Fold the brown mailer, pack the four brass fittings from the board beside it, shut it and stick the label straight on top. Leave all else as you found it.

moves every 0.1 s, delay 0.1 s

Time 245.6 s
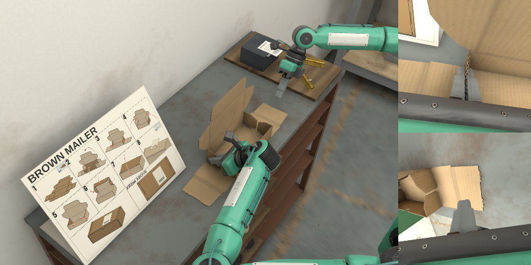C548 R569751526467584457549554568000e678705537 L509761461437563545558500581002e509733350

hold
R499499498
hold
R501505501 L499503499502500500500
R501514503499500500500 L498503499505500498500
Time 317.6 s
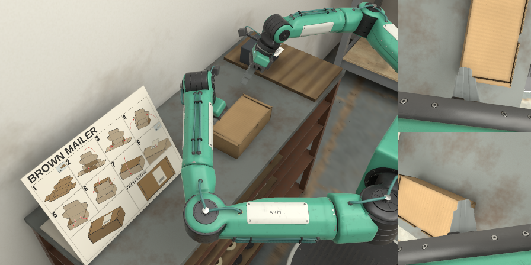C548 R537740529455587482501521598000e646707575 L511741486521593531582500443000e505715380

R520490499523466506500e512492503
R520491499523466507500e513495503 L501500500
R520491499523466507500e516496504
R520491501524468507528e518495504
R522492507523472508500e525496505
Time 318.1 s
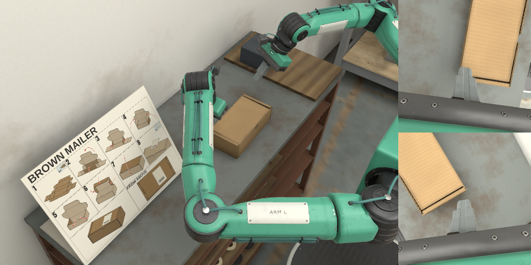C548 R549735529450586492438471573010e656703578 L511741486521593531582500443000e505715379

R526495515522478510500
R531498529520487515500
R535501541518495519500
R538502547516500520500
R538502549516501521500
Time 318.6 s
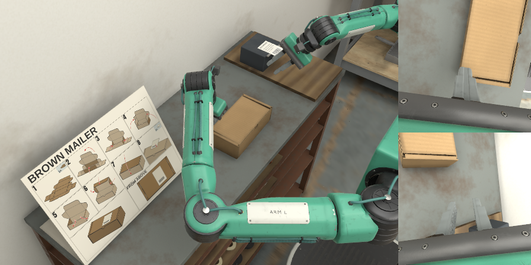C548 R565734547428568510441431542028e688709581 L511741486521593531582500443000e505715380

R537502550516501522500
R537502549516502522500
R531504542515502520500
R525506536514501518500
R515510528512501516500
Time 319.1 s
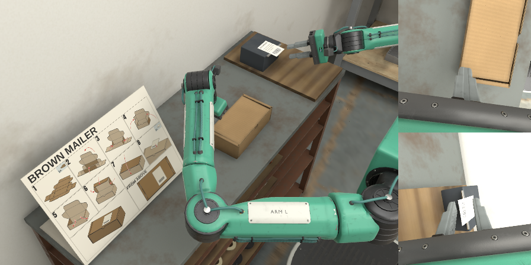C548 R582736572408531526474405519028e725717571 L511741486521593531582500443000e505715380

R503514518511501514500
R495517510510500512500
R494516506509500511500e492521502
R497509503
R500502500502500502500
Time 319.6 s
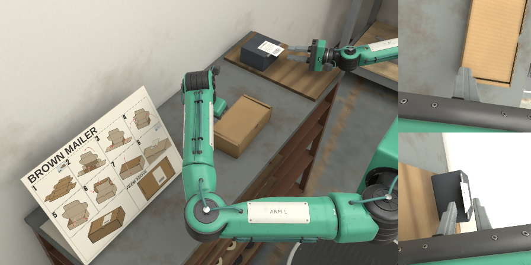C548 R582745578405508529493400505028e726723570 L511741486521593531582500443000e505715380

hold
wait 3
R500499499
hold
hold
R491499501
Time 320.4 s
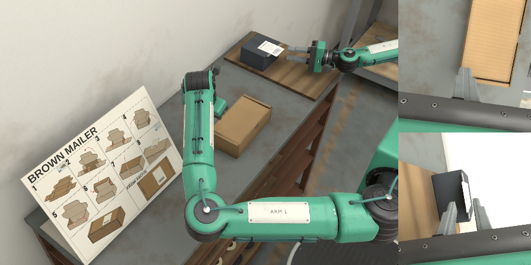C548 R582745578405507529494400504028e726724570 L511741486521593531582500443000e505715380

R482499504
R479501506
R481501506
R489499503
hold
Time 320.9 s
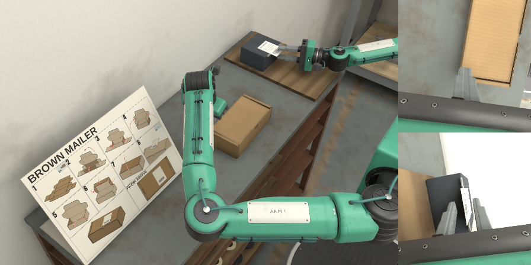C548 R572745581405507529494400504028e717729573 L511741486521593531582500443000e505715380

R501499499
R501499499500500500472
hold
hold
hold
hold
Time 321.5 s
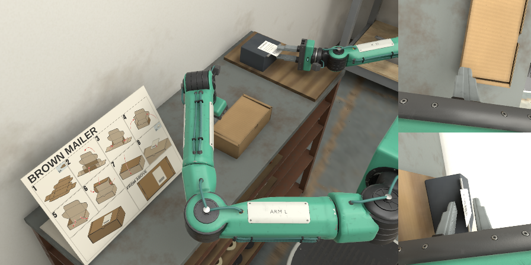C548 R572745581405507529494400504022e717729573 L511741486521593531582500443000e505715380

hold
hold
hold
hold
hold
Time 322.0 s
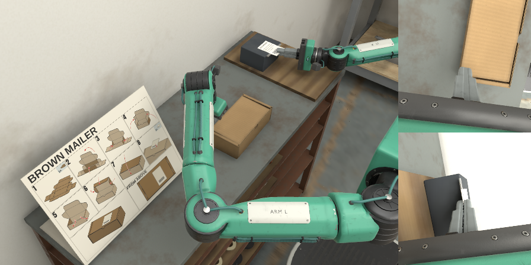C548 R572745581405507529494400504000e717729573 L511741486521593531582500443000e505715380

R508494493499500498500
R515487487498500497500
R522480480496500495500
R521479476495500492500
R508486468495500493500
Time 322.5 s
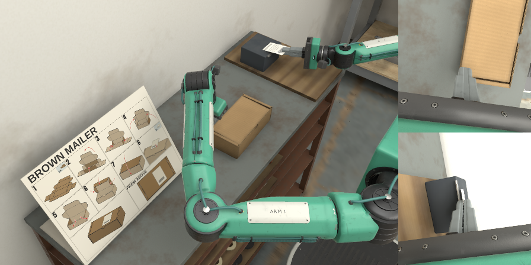C548 R578740576405512529490401508000e722723572 L511741486521593531582500443000e505715380

R493494462497499496500
R481500457
R475501454
R473502453e446517516
R473502453500499500500
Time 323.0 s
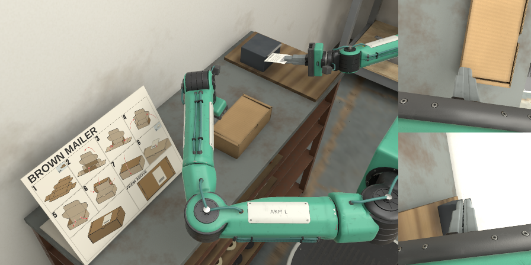C548 R573737553406520528483402512000e706727577 L511741486521593531582500443000e505715380

R473502452
R474503453
R474503453500499500500
R474502453e434516496
R474502453e433515491
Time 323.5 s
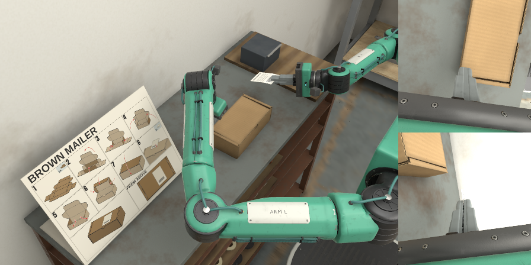C548 R560739531406520526483402512000e680736579 L511741486521593531582500443000e505715380

R473502453501499500500e435516486
R473503453e437516482
R474503453500499500500e439513477
R474502454e443512474
R476502457e449510473
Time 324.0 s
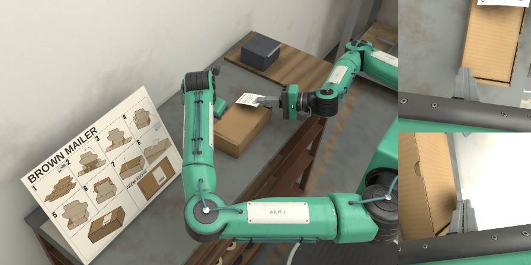C548 R544741502405520525482402512000e638745566 L511741486521593531582500443000e505715380

R486502472
hold
R502498500500499501500
hold
hold
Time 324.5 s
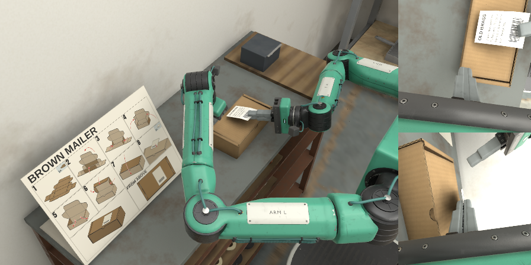C548 R539742493405520524483402512000e631746562 L511741486521593531582500443000e505715380

hold
hold
R502499501
hold
R501500501
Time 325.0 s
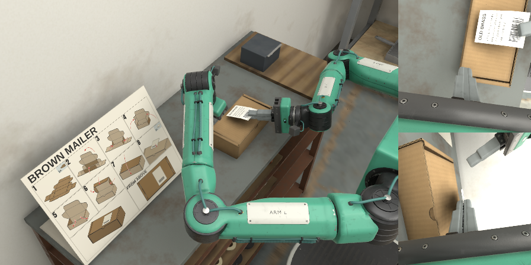C548 R539742493405520524483402512000e631746562 L511741486521593531582500443000e505715380

hold
R501499500
hold
R501501500 L508500505498500502500
R501506500500501500500 L520503516493500505500
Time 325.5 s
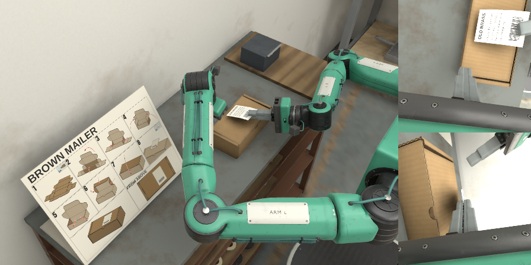C548 R539742493405520524483402512000e631746562 L511741486521593531582500443000e505715380

R501510500 L530505524489501508500
R501510500 L532505526488501509500e506484548
R501507500 L529509522489500509500
R502506500 L525518519488500509500
L518521514490500507500
